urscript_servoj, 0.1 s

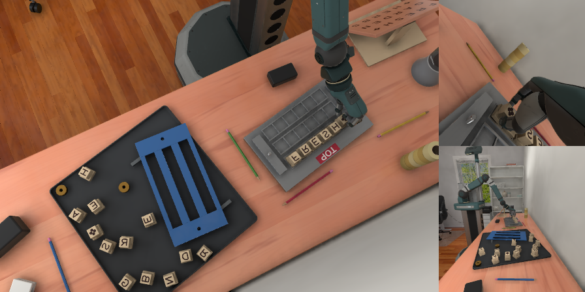R joints -97 52 102 -19 -7, -29 616 810, 6 15 -99, -22 96 14, 13, tips 16 26 124, 16 63 125, 6 43 70. Torso joints 637. Base. Camera 441 767 1849, -10 -22 -97, -90 44 0
servoj([-1.6975, 0.9017, 1.7768, -0.3260, -0.1266])
rq_move(221)
set_thumb([0.016, 0.026, 0.124])
set_index([0.016, 0.063, 0.125])
set_middle([0.006, 0.043, 0.070])
set_torso([0.637])
set_base([0.000, 0.000, 0.0000])

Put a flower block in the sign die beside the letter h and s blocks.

servoj([-1.6972, 0.9079, 1.7558, -0.2867, -0.1302])
rq_move(255)
set_thumb([0.017, 0.030, 0.123])
set_index([0.016, 0.059, 0.125])
set_base([0.000, 0.000, -0.0003])
